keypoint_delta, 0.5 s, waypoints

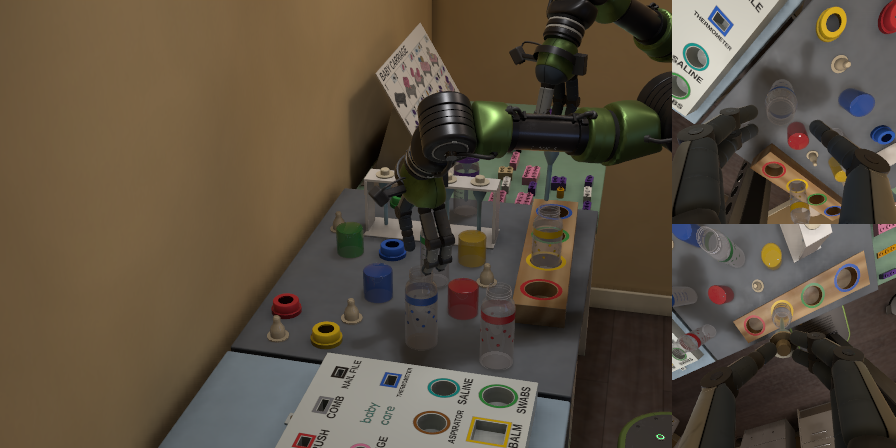R 326 559 1417, -1 100 0, 61 0 79, 15, tips 0 -16 145, 12 15 147, -12 16 147. L 98 673 1232, 0 100 0, -41 0 91, 56, tips 0 37 145, 12 -37 147, -12 -36 147. Base. Camera 831, -2 45 89, 100 5 0

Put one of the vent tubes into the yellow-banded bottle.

R497547496515499508497499485t500511496i500491496m500490497 L499539496499500505503500496t500500500i500500500m500500500 B500500500
